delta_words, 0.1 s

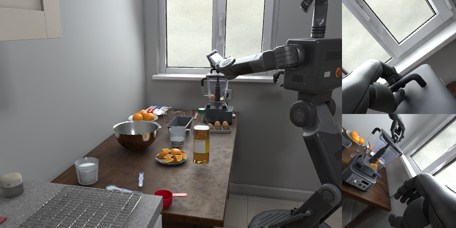R 712 355 2042, -30 89 35, -79 -44 43, 31, tips 15 23 124, 21 70 126, 4 70 125, -13 71 121, -27 72 109. L 324 293 2158, 11 87 47, -21 48 -85, 0, tips 16 -46 120, 23 -62 125, 6 -60 124, -10 -40 59, -22 -41 54. Base. Camera 653, 0 26 96, 100 1 0

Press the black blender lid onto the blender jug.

R right 0 close 1t500500500r500499500l500500500 L down 1 tipaway 0 open 39t498530505i500490501m500489501r500500504l500501503 B500500500
